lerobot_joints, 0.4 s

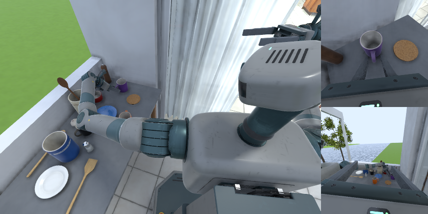R joints 63 34 -10 118 -58 72 2, 454 -99 1438, -9 99 -7, 98 7 -19, 128. L joints 32 57 -14 59 -94 73 -57, 664 637 890, 48 -36 -80, -58 -82 1, 47. Torso joints 764. Base. Camera -141 215 1693, 63 5 -77, 9 -100 1
{"right_j1.pos": 63.5, "right_j2.pos": 34.0, "right_j3.pos": -9.9, "right_j4.pos": 118.4, "right_j5.pos": -57.9, "right_j6.pos": 71.6, "right_j7.pos": 2.3, "right_grip.pos": 100, "left_j1.pos": 32.3, "left_j2.pos": 57.2, "left_j3.pos": -13.6, "left_j4.pos": 59.4, "left_j5.pos": -94.2, "left_j6.pos": 73.0, "left_j7.pos": -57.3, "left_grip.pos": 37, "t1.pos": 764.1, "forward.pos": 0.0, "left.pos": 0.0, "turn_left.pos": 0.0}

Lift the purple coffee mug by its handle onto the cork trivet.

{"right_j1.pos": 63.5, "right_j2.pos": 34.0, "right_j3.pos": -9.9, "right_j4.pos": 118.5, "right_j5.pos": -57.9, "right_j6.pos": 71.6, "right_j7.pos": 2.3, "right_grip.pos": 100, "left_j1.pos": 32.6, "left_j2.pos": 56.7, "left_j3.pos": -13.9, "left_j4.pos": 59.1, "left_j5.pos": -94.7, "left_j6.pos": 72.4, "left_j7.pos": -57.5, "left_grip.pos": 37, "t1.pos": 764.1, "forward.pos": 0.0, "left.pos": -0.2, "turn_left.pos": 0.0}
